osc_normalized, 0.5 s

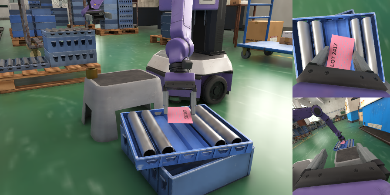R 518 -101 469, 0 100 -7, 100 -1 -8, 94. L 501 579 192, 25 40 -88, 85 -53 0, 76. Camera 928 1144 496, -45 -83 -34, -88 48 -1

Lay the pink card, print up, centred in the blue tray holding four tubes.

[0.000, 0.000, 0.000, 0.000, 0.000, 0.000, -1.00, 0.022, 0.007, -0.259, 0.000, 0.000, 0.000, -0.59]
